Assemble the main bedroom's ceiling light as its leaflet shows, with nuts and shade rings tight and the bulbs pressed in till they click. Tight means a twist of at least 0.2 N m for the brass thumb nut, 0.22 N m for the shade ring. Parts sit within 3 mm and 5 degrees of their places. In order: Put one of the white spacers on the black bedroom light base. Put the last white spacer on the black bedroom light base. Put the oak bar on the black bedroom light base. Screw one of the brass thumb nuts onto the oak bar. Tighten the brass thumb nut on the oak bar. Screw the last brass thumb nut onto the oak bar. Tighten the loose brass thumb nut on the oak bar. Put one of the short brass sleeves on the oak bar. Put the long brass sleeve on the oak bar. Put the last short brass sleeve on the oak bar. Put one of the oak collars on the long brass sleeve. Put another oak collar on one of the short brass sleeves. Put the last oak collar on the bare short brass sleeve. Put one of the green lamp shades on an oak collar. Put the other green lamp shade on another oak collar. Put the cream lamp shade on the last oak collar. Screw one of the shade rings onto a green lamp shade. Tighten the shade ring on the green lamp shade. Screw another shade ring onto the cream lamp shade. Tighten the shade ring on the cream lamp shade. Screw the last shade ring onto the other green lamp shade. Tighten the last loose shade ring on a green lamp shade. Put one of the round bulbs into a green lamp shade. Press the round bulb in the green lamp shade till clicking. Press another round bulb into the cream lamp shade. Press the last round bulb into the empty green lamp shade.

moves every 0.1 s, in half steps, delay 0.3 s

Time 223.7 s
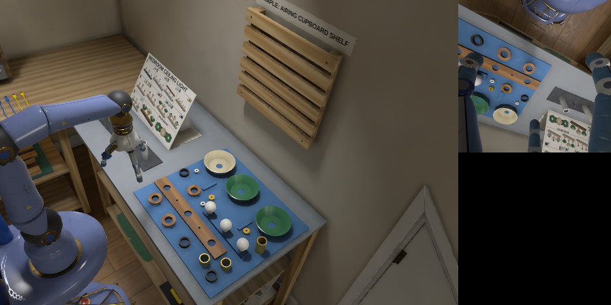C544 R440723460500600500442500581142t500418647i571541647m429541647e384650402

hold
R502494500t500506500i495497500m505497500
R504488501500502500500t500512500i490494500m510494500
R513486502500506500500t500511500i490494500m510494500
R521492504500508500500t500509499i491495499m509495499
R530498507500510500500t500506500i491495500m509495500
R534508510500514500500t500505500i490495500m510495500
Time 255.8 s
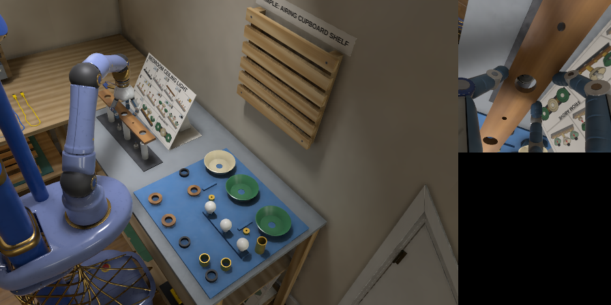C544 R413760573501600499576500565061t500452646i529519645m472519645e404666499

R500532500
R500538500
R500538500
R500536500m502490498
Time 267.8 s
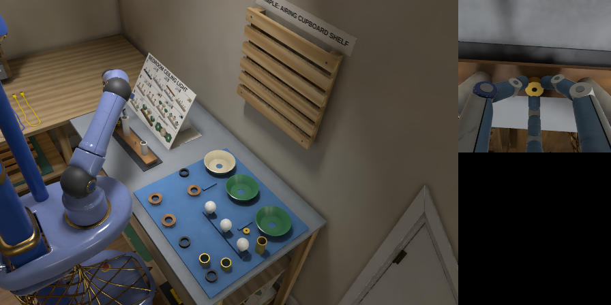C544 R397787586501600499524499403019t500482646i515509646m484509646e422690517

R500500500500594500500
R500500500500620500500t500516492i480489488m519487487
R500500500500624500500t500517491i478487486m521486486
R500500500500624500500
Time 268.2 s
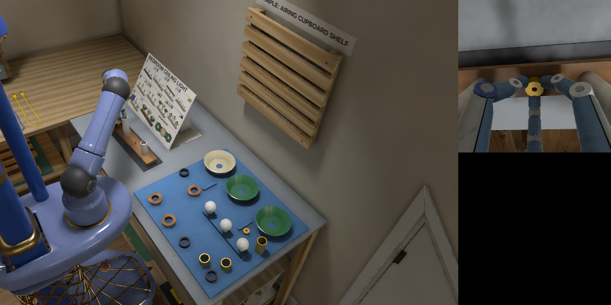C544 R397787586501600500511499401019t500482646i515509646m485509646e421690517

R500500498500624500500
R500500498500624500500
R500500498500622500500
R500500498500624500500
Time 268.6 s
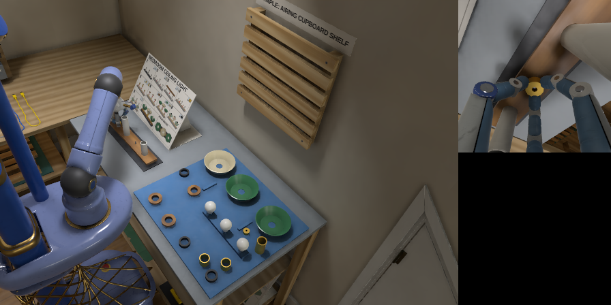C544 R397787586501600500431501428019t500482646i515508646m485509646e415686516

R500500498500624500500
R500500500500624500500
R500500500500624500500
R500500498500624500500
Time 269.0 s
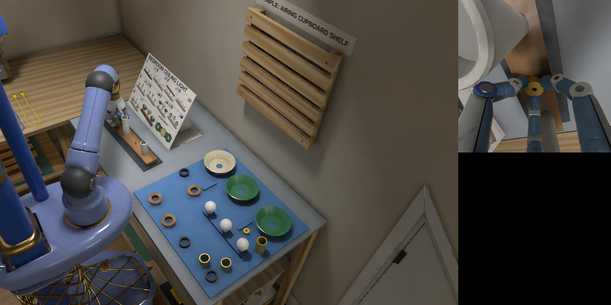C544 R397787586501600500400501509019t500482646i515508646m485509646e408684516

R500502498500622500500
R500502500500622500500
R500502500500624500500
R500502500500624500500
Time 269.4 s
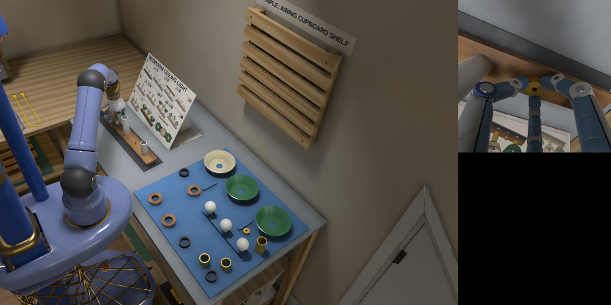C544 R397787586502600500455501589019t500482646i515508646m485509646e401683516

R500502498500624500500
R500502498500624500500e461504499
R500502500500624500500i478489486m521485486
R500502500502626498500
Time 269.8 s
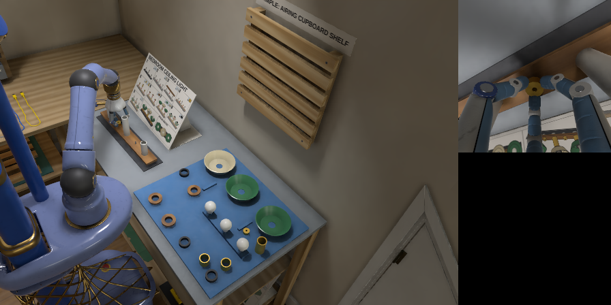C544 R397786586501600499541500591019t500482646i515508646m485509646e395684516

R500502498502624498500
R500502498500624500500
R502502498500624500500
R502502498500624498500
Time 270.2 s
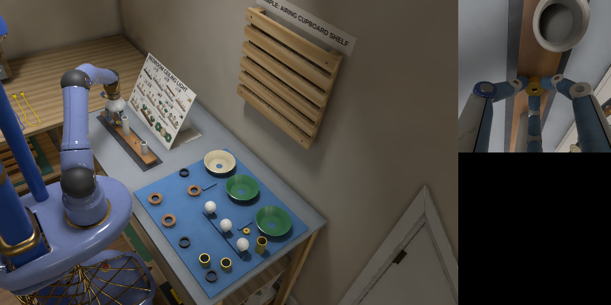C544 R397786587501600499593499536019t500482646i515509646m485508646e388685516

R502502498500624498500
R502502498500624498500
R502502498500616500500t500514493i483491490m516489490
R500502498500574500500t500505498i494497497m506496497
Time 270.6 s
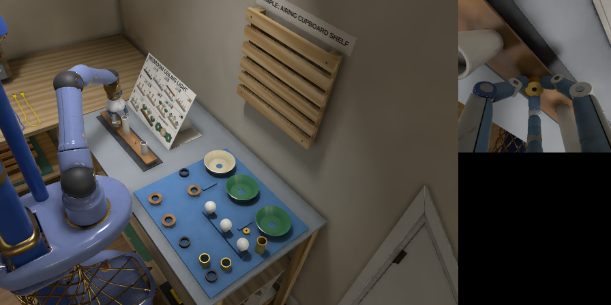C544 R397786586501600499580499440019t500482646i515509646m485508646e381686516

Rt500499500i501500500m500501500
R502502500500504498500t500499500i501501500m499501500
Rt500499500i501501500m498501500
Rt500498500i501502500m498501500
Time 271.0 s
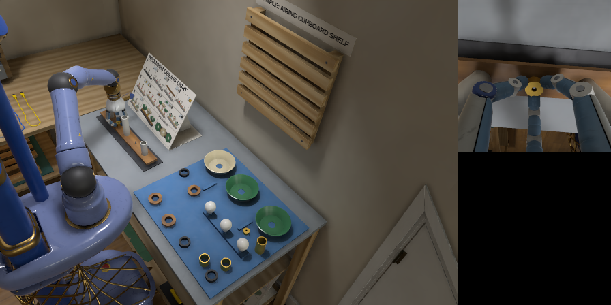C544 R396786586500600500527500404020t500481646i516508646m485508646e376688516

Rt500497500i502502500m498501500
Rm498501500
Rt500499500i502501500m498501500
Rt500499500i502501500
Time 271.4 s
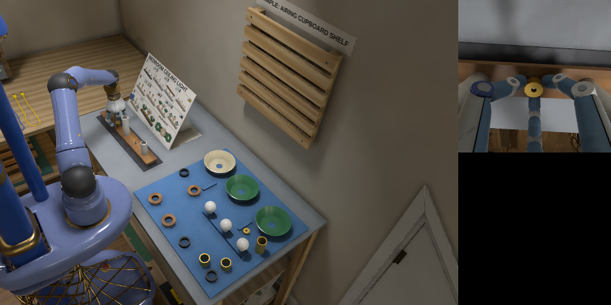C544 R397787586501600500525499403025t500479646i518510646m482510646e375689516

R500500498500492500500m498501500
R500500498498454500500
R500498500498412500500i501501501
R500498502500388502500e524490499
R500498500500386502500
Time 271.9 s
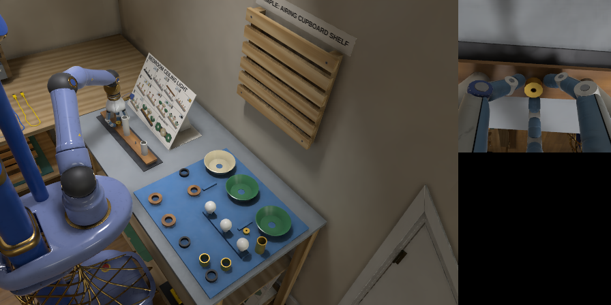C544 R397787586501600499527499404030t500476646i520512646m480511646e376689516

R500498498500384500500m500500501
R500498500500384500500
R500500500500386502500
R500498500498384502500
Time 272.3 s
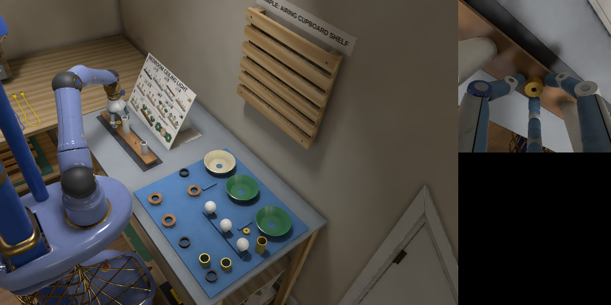C544 R397787586501600499584499445032t500476646i521513647m479512646e380687516

R500498500498384500500
R500498502500386500500
R500500500500384502500
R500500500500384502500
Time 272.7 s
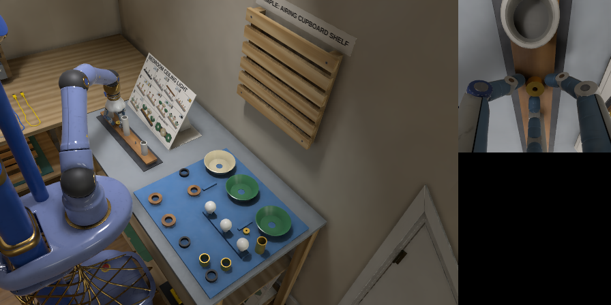C544 R397787586501600499597499526032t500476646i521513647m479512647e387685516

R500498500500386500500
R500498500500386500500
R500498500498384500500
R500500500498384500500e525502503
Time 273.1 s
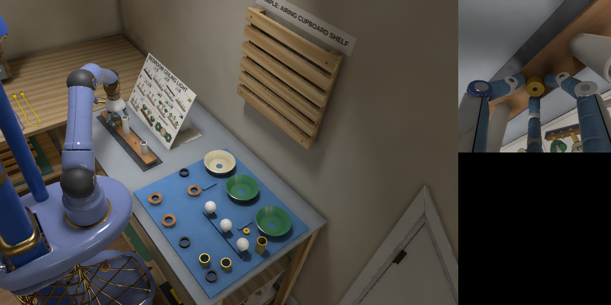C544 R397787586501600499546500589032t500476646i521513647m479512647e394683516

R500500500500384500500
R500500500500386500500
R500498500500386500500
R500498500498384500500
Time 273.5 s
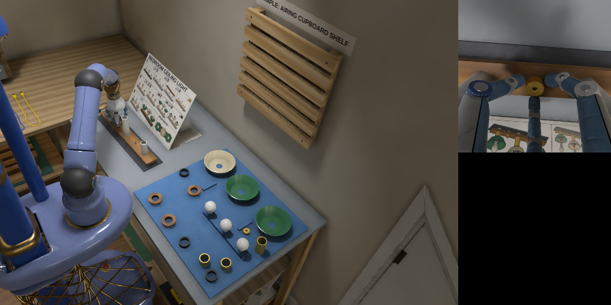C544 R397786586501600499465501594032t500476646i521513647m479512647e400683516

R500498500500384500500
R500500500500386500500
R500500498500384500500
R500500500500386500500
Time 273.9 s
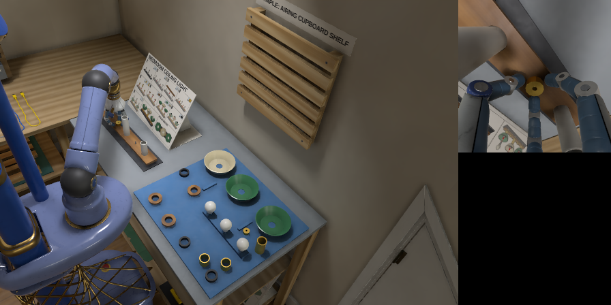C544 R397786586502600499407502536032t500476646i521513647m479512647e406684516

R502498500500386500500
R500498500500386500500t500502501i497498500m503498500
R500500500500384500500t500504501i495497500m505497500
R500500500500394500500t500505500i495497500e521512502
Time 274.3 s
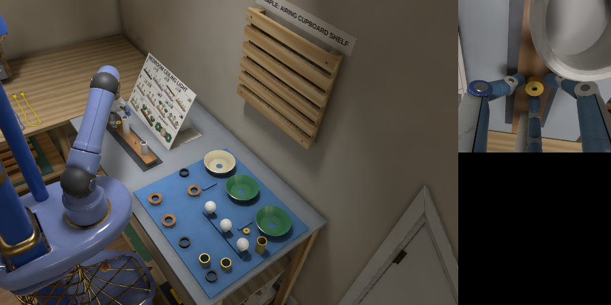C544 R397787586502600500411501455032t500476646i521513647m479512647e413686516

R500498500500430500500t500504498i496497498m505498498
Rt500509496i489493494m512494494
R500500500500496500500t500501500i499498499m502500499
Rt500503499i495496498m506497498
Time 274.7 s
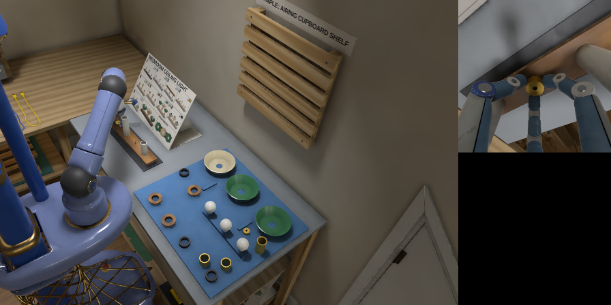C544 R397787586501600500471500404024t500480647i517511647m482510647e418688517

Rt500509496i487492493m514493493
Rt500516492i479487487m521488487
R500498500500508500500t500515493i480488489m520489489
R500498500500550500500t500513493i482489489m519490489
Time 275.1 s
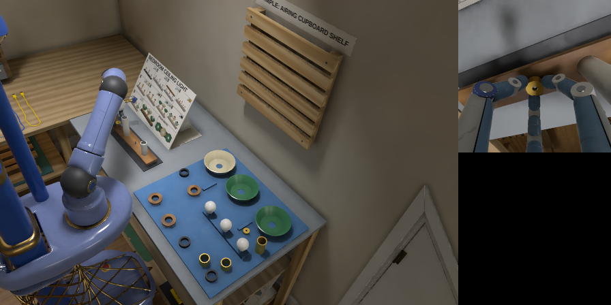C544 R397787586501600500483500401022t500481646i517510646m483509646e419689517

R500498500500596500500t500513494i482489490m518490490
R500498500500620500500t500512494i482490490m517490490
R500498500500624500500i482491491m516490491
R500498500500622500500
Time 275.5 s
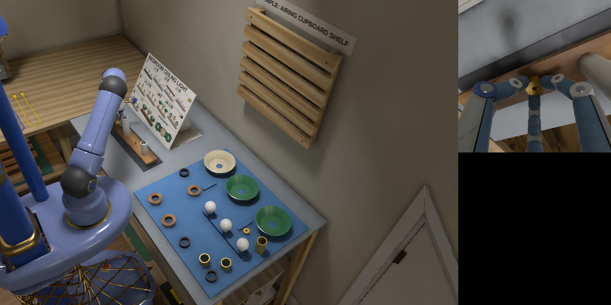C544 R397787586501600499477500403019t500482646i516509646m485509646e418688517

R500500498500622500500t500512495i483492491
R500500498500624500500m515490492
R500500498500624500500t500511495m514491492
R500500498500624500500i484493492
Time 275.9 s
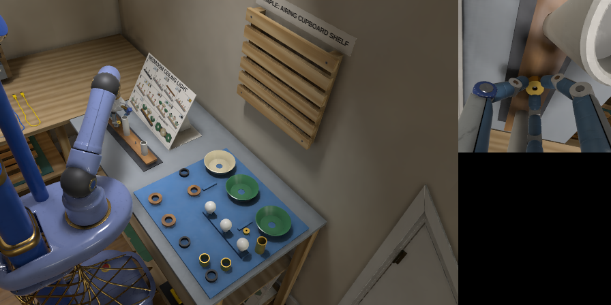C544 R397787586501600499407501463019t500482646i516509646m485509646e412686516

R500500498500624500500t500510496i485493493m513492493
R500500500500624500500i486493493
R500500500500624500500i487493493
R500500498500624500500t500509496m512493494
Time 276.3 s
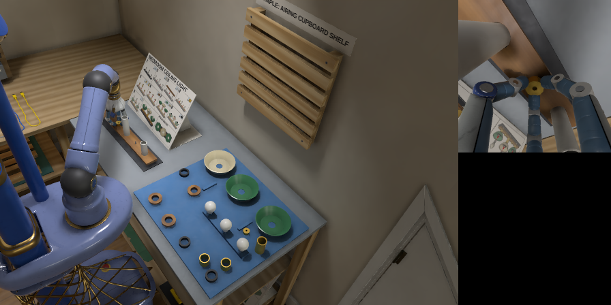C544 R397786586501600499413501549020t500482646i515509646m484508646e405684516

R500500498500622500500i488494494m511493494
R500500498500624498500t500508496i488495494
R500500498500624498500i489495495m510493495e459502500
R500500500500624500500i488494494
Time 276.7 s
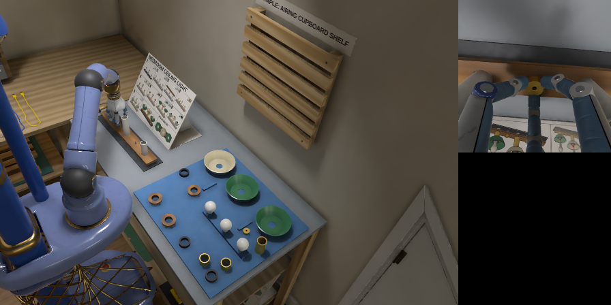C544 R397786586501600499474501596020t500482646i516509646m484508646e399683516

R500500500502622500500t500508496i487493493m512492493
R500500498502622500500t500509496i486492493m513491493
R500500498500624500500t500510495i485493492m514491492
R500500498500624500500t500512495i483492491m515490491
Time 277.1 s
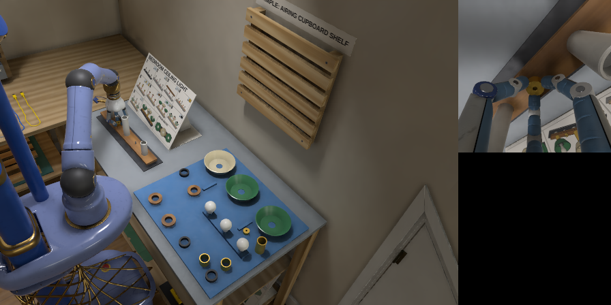C544 R397786586501600499568500573020t500482646i516510646m484509646e391684516

R500500498500624498500
R500500498500624498500i482491491m516490491
R500500498500624500500i483492491m515490492
R502500498500624500500
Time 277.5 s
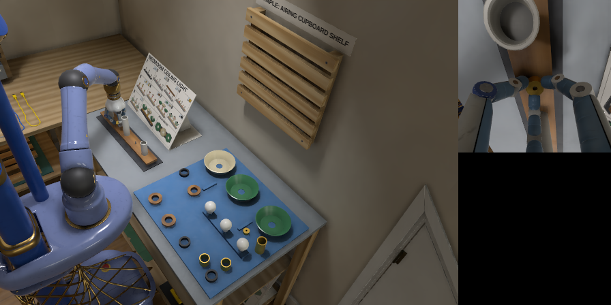C544 R397786586501600499600499493020t500482646i516509646m485508646e385685516

R502502498500624498500t500511495i484493492m513491493e462520501
R500502498500624498500t500510495i485494493m512492493
R500500498500614498500t500508496i489496495m509494495
R502500498500574500500t500503499i496498499m503498499
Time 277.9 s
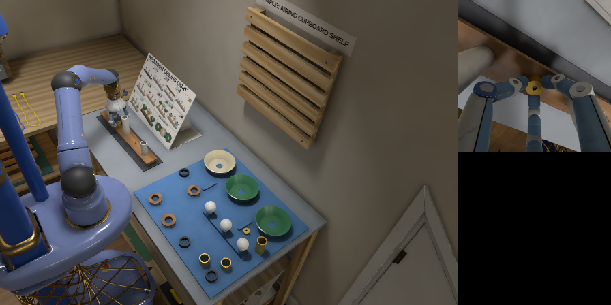C544 R396786586500600500566499425020t500482646i516509646m485508646e379687516

R502502498500530500500t500499500i501500500m500501500
Ri501501500m499501500
Rt500499500i502501500m499501500
R500500500t500498500i502502500m498501500
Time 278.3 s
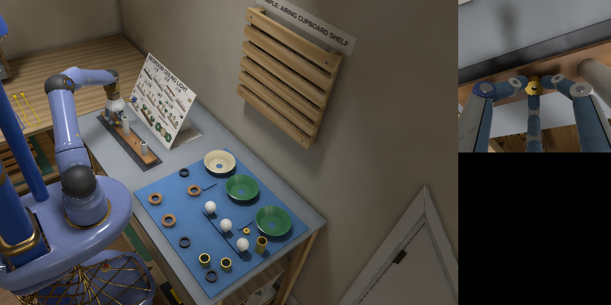C544 R396786586501600500485500401021t500481646i516509646m484508646e372690515

Rt500497500i503502500m497502500
hold
Ri502501500m498502500
hold
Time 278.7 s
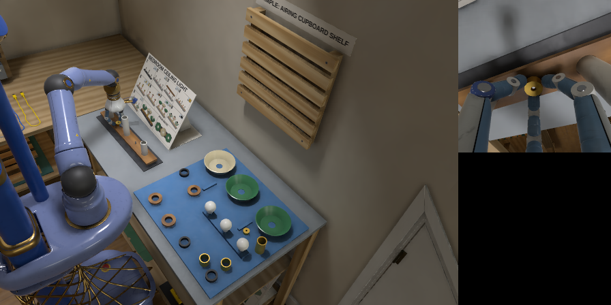C544 R396786586501600500483500402024t500479647i517510646m482509647e372690516

R500500500500492500500i501501500
R500500500500450500500m499501500
R500498500500404500500
R500498500500382500500t500499500
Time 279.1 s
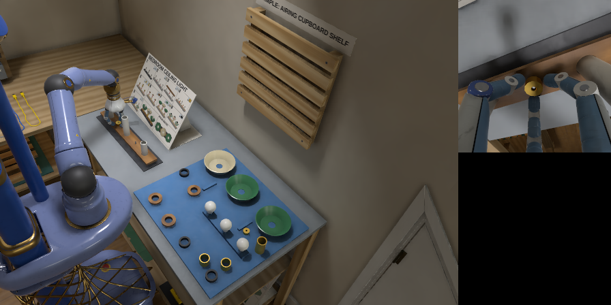C544 R396786586501600500483500402031t500476647i520511646m480511647e372691516

R500498500500378500500
R502500500498376500500
R502500500498374502500
R500498500500376502500e527490501
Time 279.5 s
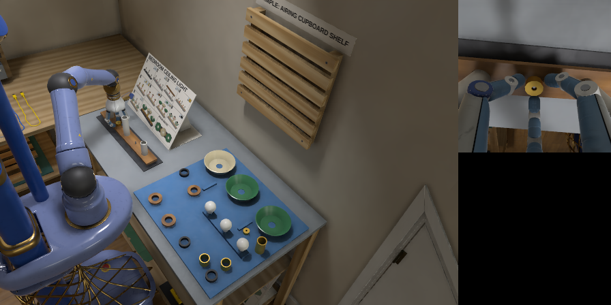C544 R396786586501600499538499408032t500476646i521512646m479512647e376688516

R500498500500378502500
R498498500500378500500
R500500500500376500500
R502500500500376500500
